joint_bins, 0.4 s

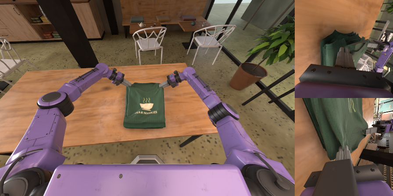R joints 62 24 123 45 -40 -91 -149, 644 -107 104, -2 82 -57, -1 57 82, 4. L joints 80 30 83 47 -17 -79 -155, 654 141 109, 2 -73 -68, 2 -68 73, 4. Torso joints 766. Base. Head 0 54. Camera 123 0 672, 58 0 -81, 0 -100 0

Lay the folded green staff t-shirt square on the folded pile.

126 126 129 125 130 129 123 17 118 122 138 109 143 117 115 16 128 128 128 128 128 128
